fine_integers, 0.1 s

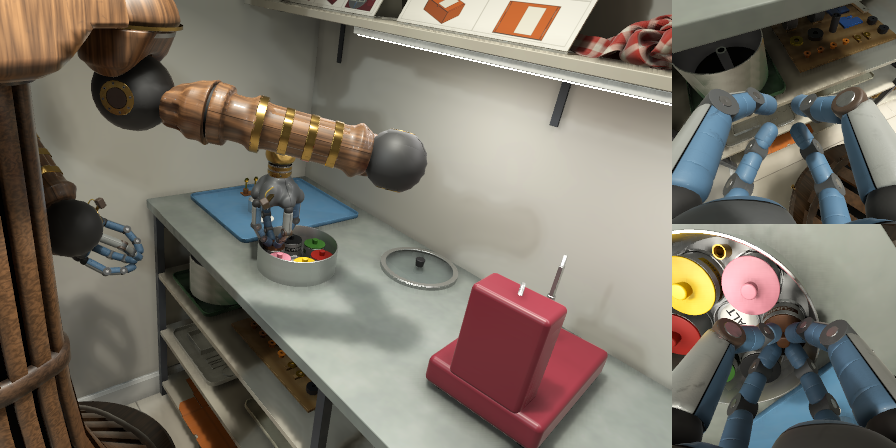R 484 -295 886, 0 0 -100, 50 87 0, 13, tips 0 -17 179, 16 -1 179, 0 15 179, -16 -1 179. L 350 66 763, 57 -66 -49, -32 -73 60, 29, tips 0 25 178, 24 0 178, 0 -24 178, -24 0 178. Base. Camera -539 -890 1495, 84 35 -42, 43 -89 12
48383,-29522,88614,8140,30331,30,1274,0,-1712,17911,1609,-74,17878,19,1522,17898,-1649,-125,17941,34978,6590,76271,22179,-1027,8933,2915,0,2462,17849,2416,0,17849,-3,-2413,17849,-2426,0,17848,0,0,0

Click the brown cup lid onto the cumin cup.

48380,-29458,88504,8136,30337,11,1435,0,-1724,17902,1700,-52,17877,31,1694,17909,-1711,-121,17941,34985,6579,76269,22178,-1027,8932,2943,0,2461,17854,2448,0,17865,-3,-2445,17864,-2457,0,17862,21,-1,6
